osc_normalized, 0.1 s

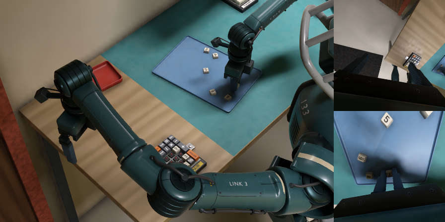R 390 -217 19, 0 0 -100, 5 -100 0, 17. L 536 339 306, 0 0 -100, 0 -100 0, 110. Base. Camera 0 896 1340, 31 -54 -78, -88 -48 -2

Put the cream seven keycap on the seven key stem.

[0.001, 0.017, 0.036, 0.000, 0.000, 0.028, 0.78, 0.000, 0.000, 0.000, 0.000, 0.000, 0.000, -1.00, 0.000, 0.000, 0.000]
